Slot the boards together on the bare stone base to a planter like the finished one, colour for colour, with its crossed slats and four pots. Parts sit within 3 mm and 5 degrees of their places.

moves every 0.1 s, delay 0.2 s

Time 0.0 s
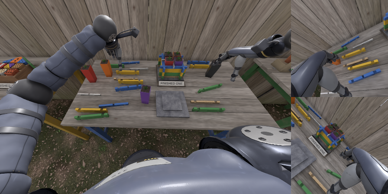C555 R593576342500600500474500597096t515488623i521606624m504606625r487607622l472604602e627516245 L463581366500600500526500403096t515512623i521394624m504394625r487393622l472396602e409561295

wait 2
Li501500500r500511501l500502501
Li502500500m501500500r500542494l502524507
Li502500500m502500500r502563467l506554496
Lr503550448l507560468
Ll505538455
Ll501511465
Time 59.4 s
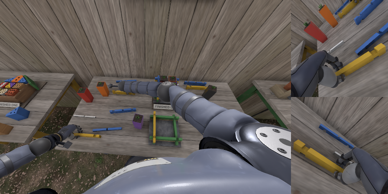C555 R461667381500600500507500600009t515534624i524558626m506558626r490540561l479540555e524588318 L388667291500600500494500400009t515466624i524442626m506442625r490459562l479461556e363567211

R524469481500488500500 L526484504
R532469475499484501500e563481516 L538489507m500507497r500499497l500499498
R539469470499481501500r499501498l500501499e569478511 L549492509
R543468467499479500500e571478503 L555494510500500499500
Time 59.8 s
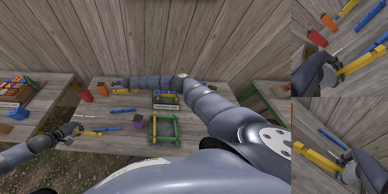C555 R468653375500600501493499600009t515534624i524558626m506558625r491541558l479540552e541582325 L396658293500600500494500400009t515466624i524442626m506442625r490460559l479460554e363564210

R544467465499477500500e569476496 L556494510r500499499l500499499
R544466465499477501500r500502499l500501499e567472490 L548495509
R544468464499478501500e564471484 L535497506499501499500
R544467465499478500500 L521498503r499499499l500499499
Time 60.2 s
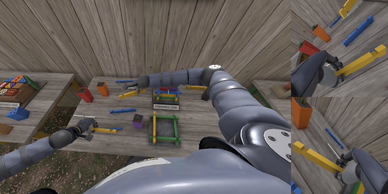C555 R487639361499600500462499592009t515534624i524558626m506558625r490542556l479541552e571572327 L420656297501600500494500400009t515466624i524442625m506442625r490458557l478459552e365575218

R543467465499477500500 L508499501500500500500
R543472464498477500500
R544480464498477500500
R546492464499476500500
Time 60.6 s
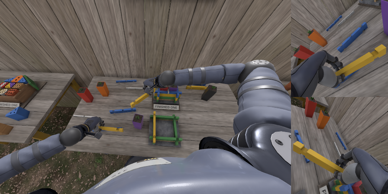C555 R506625345498600500434499575009t515534624i524558626m506558625r490543556l478541551e599560318 L428655299501600499494499400009t515466624i524442625m506442625r490457556l478458551e367581224

R548506463499475501500
R548515463498475501500
R547518463499476500500
R545518464499477500500
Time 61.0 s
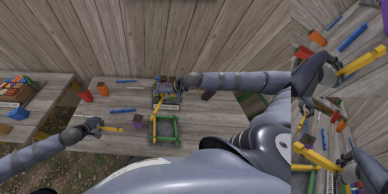C555 R526623329499600498411500546009t515534624i524558626m506558625r490543556l478541551e620554297 L427655299501600499494499400009t515466624i524442625m506442625r489457556l478458551e367581224

R543518466499478500500
R536524472499481500500
R523536483499488500500
R511541494499495500500
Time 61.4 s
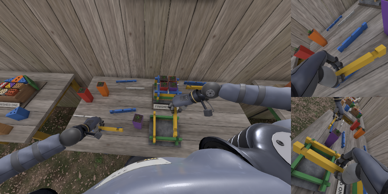C555 R546631314499600497401500514009t515534624i524558626m506558626r490543556l478541551e631553276 L427655299501600499494499400009t515466624i524442625m506442625r489457556l478458551e367581224

R504536499i497490496
R502524500
R501511499
hold
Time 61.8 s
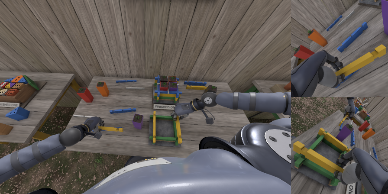C555 R550647310499600496400500506009t515534624i524558626m506558625r490543556l478541551e630554277 L427655299501600499494499400009t515466624i524442625m506442625r489457556l478458551e367581223

hold
hold
R499501501500499501500
R499503501499498502500
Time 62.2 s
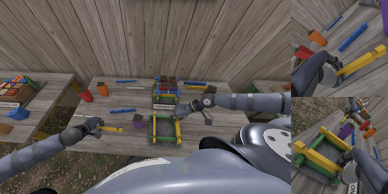C555 R550649310499600496400500507009t515534624i523558626m506558625r490543556l478541551e629555279 L427655299501600499494499400009t515466624i524442625m506442625r489457556l478458551e367581224

R499507500
R499509500
R500510500
R500509500
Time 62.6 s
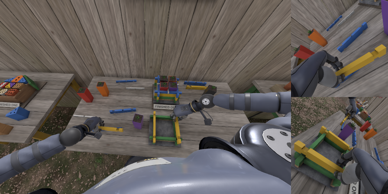C555 R550651310498600495400498505009t515534624i523558626m506558625r490543556l478541551e629556281 L427655299501600499494499400009t515466624i524442625m506442625r489457556l478458551e367581224

R500510499e497501508
R500510499
R501507500
R501505500
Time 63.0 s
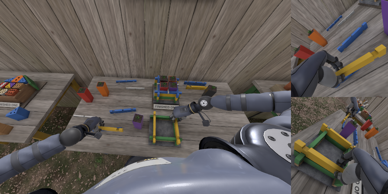C555 R550655310498600495400498505009t515534624i523558626m506558625r490543556l478541551e627557284 L427655299501600499494499400009t515466624i524442625m506442625r489457556l478458551e367581224

Rt501517494m500493497
hold
Rt501513496i499492497m500495498 L502498501
R501502500t500505499i500497499m500498499 L506488505
R501499500t500499500i500501500m500501500 L512476510
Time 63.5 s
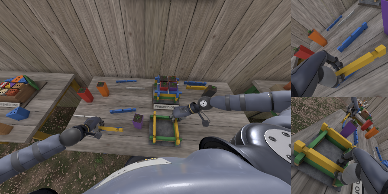C555 R550655311498600496400498505009t515534624i523558626m506558625r490543556l478541551e627557285 L427655299501600499494499400009t515466624i524442625m506442625r489457556l478458551e367581224

Rt500498500i500502500m500502500 L519463515
R501497501t500497500i499503500m500503500 L524454518e503499530
R501486502t500496500i499504500m499504500 L527450519
R503476504501502500500t500494500i500508500m500508500r500498504l500500503 L528451518
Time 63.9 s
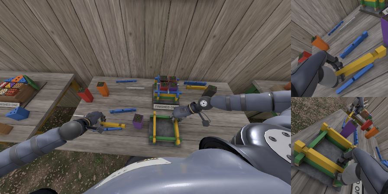C555 R550655310498600495400498505013t515532625i523560626m506560625r490543556l478541551e627557284 L434643303501600500494500400009t515466624i524442625m506442625r489457556l478458551e368582228

R512475514501508500500l500499503 L529456517499500499500
R522480526501514500500r500498507l501498506 L532464517
R531490538502520499500i501501500r500499504l500499503 L540481519
R536499545503524499500r500500504l500500503 L548497521e536514550
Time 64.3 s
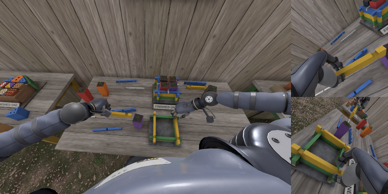C555 R554646315498600497401498513027t515526625i523568626m506568625r490541559l478541554e630554278 L446622312502600499494499400009t515466624i524442625m506442625r489457556l478458551e372582246

R539504547503525499500r500500502l500500502 L552505520e542515547
R539504548503525498500r500500502 L554507517e545515542
R538504547503526498500r500500502 L555508512500500499500t503483494i498511496e548515536
R537504547503526498500l501500501 L556507509e549513531
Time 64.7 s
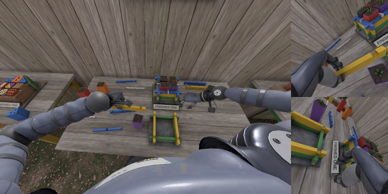C555 R569645334499600501412498547028t515526624i524568626m506569625r490541564l478540558e631553273 L467621320502600498494498400009t515466624i524442625m506442625r489457556l478458551e387588267

R537505547502525497500r500499501 L557508505e551511527
R538505548502525497500 L557508501e552510522
R538504549502526497500l500499501 L558507498500500499500e553509518
R538504548502526496500 L558507495e553507513
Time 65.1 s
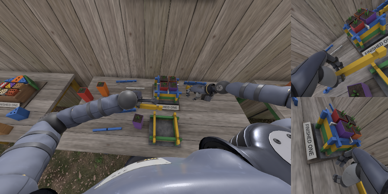C555 R588648358504600504440499580028t515526624i524568626m506569625r490540566l479540559e629554279 L495625323503600498494498400009t515466624i524443625m506442625r489457556l478458551e415594284

R538504548501525496500 L553509491e547499512
R538505548501525496500 L544513490e537494511
R537505548501525496500 L528524494e522502502
R535505546501524496500 L513534497500500499500e510516490
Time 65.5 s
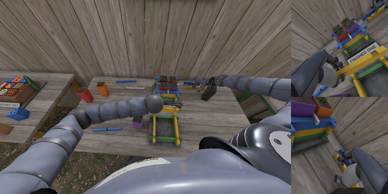C555 R603649377508600503470500596028t515526624i524568626m506569625r490540566l479539560e625556288 L516629321503600498494498400009t515466624i524443625m506442625r489457556l478458551e431595289

R527511537500519497500 L504533499e503519487
R518519525500513497500 L500525499e500513491
R510524513500507498500 L499513499
R504525505500503499500 L500504499
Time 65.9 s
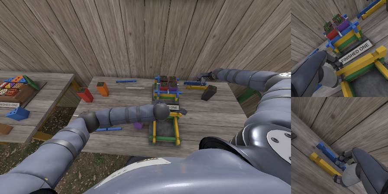C555 R617653394513599499502500600028t515526624i524568626m506569625r490540566l479539560e616560302 L523642319503600498494498400009t515466624i524443625m506442625r489457556l478458551e439599287

R501516501
L500500500
hold
hold
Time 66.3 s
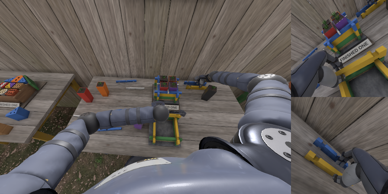C555 R619661396514599499507500600028t515526624i524568626m506569625r490540566l479539560e609567307 L522644319504600498494498400009t515466624i524443625m506442625r489457556l478458551e438601286

hold
hold
R499508500t500506500i500494500m500495500 L499489500501500499500
R499515499 L498479499501499499500
R500515499i500493500m500495500 L498478499501498499500
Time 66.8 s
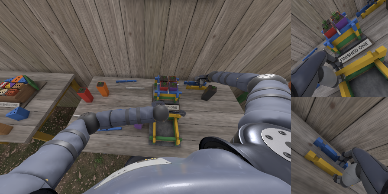C555 R619661396514599499506500600028t515526624i524568626m506569625r490540566l479539560e609567307 L522644319504600498494498400009t515466624i524443625m506442625r489457556l478458551e438601286

R500511500t500505500i500493500m500495500 L499483499501498498500
R500506500t500505500i500493500m500495500 L499496499
R500502500501500500500t500505500i500493500m500495500 L499509500
Rt500500499i499498499m500494500 L499517500e498504496
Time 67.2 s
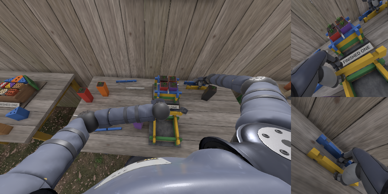C555 R619667396514599499506500600014t515532625i524560626m506562626r490540566l479539560e606572309 L522636319506600500496500400009t515466624i524443625m506442625r489457556l478458551e438599287

R500501499t501503499i499495498m500499499 L499519500e498504496
Rt501511497i498493497m500497498r500501499l500501499 L500512500e499503497
R500498500t502518495i498491497m500495497r500500497l501500497 Le500502499
R497485499500499500500t502521493i498489496m500493496l501500497e507484499
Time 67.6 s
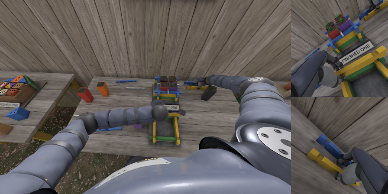C555 R619668396514599500506500600011t514531625i524557626m506558626r490540566l479539560e606572309 L522642319506600500496500400009t515466624i524443625m506442625r489457556l478458551e437601285

R492470497500497500500t503520493m499492496r500500497l501501497 L500500499i497512495m500506498
R477459491500490500500r500500497l501500497
R461455483500483500500r500500497l500500498
R455454478500479500500r500500497l500500498 L500499499501499499500
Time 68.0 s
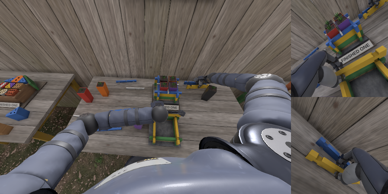C555 R617662396514599500504500600009t514534624i524557626m507559625r490540563l479539556e609566307 L522643319506600500496500400009t515466624i524443625m507442625r489457556l478458551e437602285

R457455475499478500500
R462455472499477500500r500501497l500501498 L500500500500500500500
R466457469499477500500
R471465465499476501500
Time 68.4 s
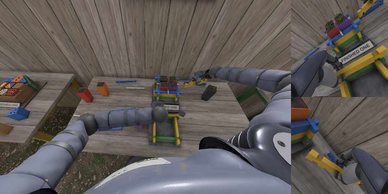C555 R600642387514599504476500597009t514534624i525557626m506559625r490540559l479540554e621555296 L522643319507600501497501400009t515466624i524443625m507442625r489457556l478458551e437602285

R476478462499476501500r499501499l500501499 L500499499
R483503459499476500500
R488526458499477500500
R494541456499478501500i497489496r500501499l500501499
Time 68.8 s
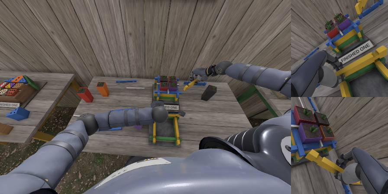C555 R587627373512599508444500583009t514534624i525557626m506559625r490541557l479541552e628552283 L522643319507600500497501400009t515466624i524443625m507442625r489457556l478458551e437602285

R499545455500478501500
R505544456500480500500
R508540457500481500500
R508532464500484500500
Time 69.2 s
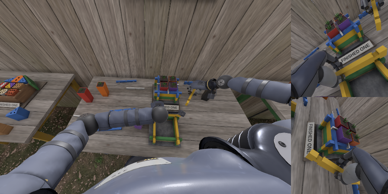C555 R584643353509599511419501559009t514534624i524557626m506559625r490542556l478542551e631553276 L522643319507600500497501400009t515466624i524443625m507442625r489457556l478458551e437602285

R507523473500489500500
R504513485500494500500
R501505495500497500500
hold
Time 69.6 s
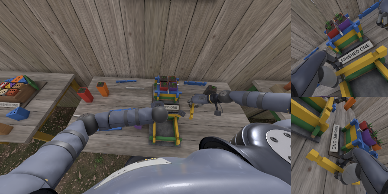C555 R587657338506599513408501539009t514534624i524557626m506559625r490542556l478542551e631553274 L522643319507600500497501400009t515466624i524443625m507442625r489457556l478458551e437602285

hold
R500499500
hold
L500500500
L500502501500500501500
L500505501499499501500
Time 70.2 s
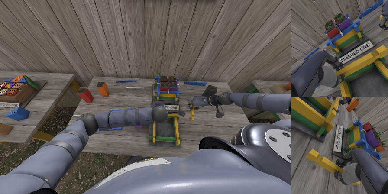C555 R587658337506599513407501537009t514534624i524557626m506559625r490542556l478542551e631554274 L522643319507600500497501400009t515466624i524443625m507442625r489457556l478458551e437602285

L500509500
L500511500500500500500
L499511500
L499510500
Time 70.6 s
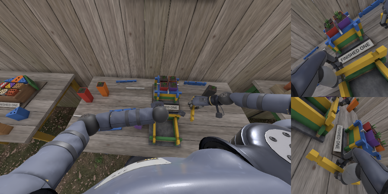C555 R587658337506599513407501537009t514534624i524557626m506559625r490542556l478542551e631554274 L522645319506600499498500400009t515466624i524443625m507442625r489457556l478458551e438603284

L499510500
L499509500
Le501505496
L499503499
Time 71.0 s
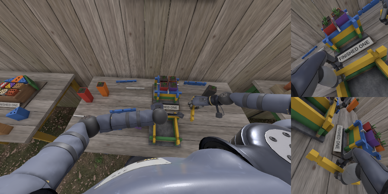C555 R587658337506599513407501537009t514534624i524557626m506559625r490542556l478542551e631554274 L522650320506600500497500400009t515466624i524443625m507442625r489457556l478458551e438604283

hold
R500500500
R497498498500498500500 Lt502489497i498507498m499504498
R492492492500492500500 L500501499t500498500i500501500m500501500
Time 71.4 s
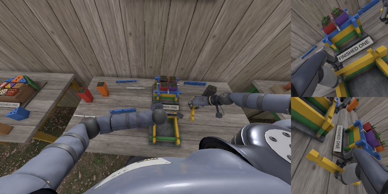C555 R587658337506599513407501537009t514534624i524557626m506559625r490542556l478542551e631554274 L522650320506600500497500400009t515466624i524443625m507442625r489457556l478458551e438605282

R485485485500485500500 L500499499t500501500i500499500m500499500
R478478479500479500500 Lt500502500i500498500m500498500
R473474475500475500500 L499495500t500503500i500497500m500496500
R472472473499473500500 L497483500t500506500i500493500m500493500r500501501l500501501
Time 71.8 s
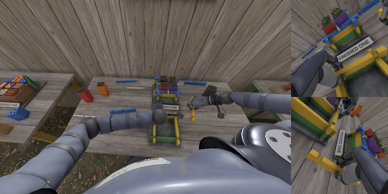C555 R584655333504599514403501525009t514534624i524557626m506559625r490542556l478542551e632553272 L522650319506600500497500400011t515467625i524442626m507441625r489457556l478458551e438605282

R471472472499472500500 L491474502t500506500i500492500m500493500r501503503l501502504
R471473473499472500500 L479476504501499501500r500502506l500501503
R470475473499472501500 L464481507502498501500r500501505l501502505e470490503
R469479472499471501500 L451485510502497501500l500500503e457489499
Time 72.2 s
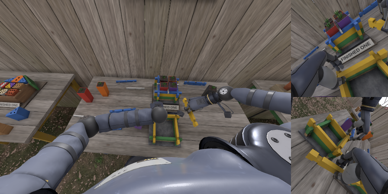C555 R571643322499599514401501485009t514534624i524557626m506559625r490542556l478542551e633551268 L520644320506600500497500400023t515473625i524435626m507434625r490459557l478459552e436604283

R468485471500470500500 L444488512502497501500r500500502l500500503e452490493
R468490470500470500500 L442491512502497501500r500500502l500500502e451489489
R468493471499470500500 L443495512502497501500r500500502
R468494471499469500500 L443503512502497502500r500500502
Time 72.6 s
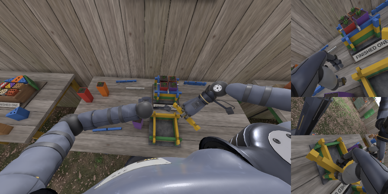C555 R558634309493599512417501444009t514534624i524557626m506559625r490542556l478542551e632552272 L500637324504600503501503400028t515475625i524432626m507432625r490460563l478460557e419599283

R468494470499469500500e480505544 L444512511502497502500r500500502l501500501
R468493470499470500500 L446520511502497501500
R469494472500471500500 L447524511502497501500e466494473
R472498475499474501500 L447525510502498501500l500501501e470493473
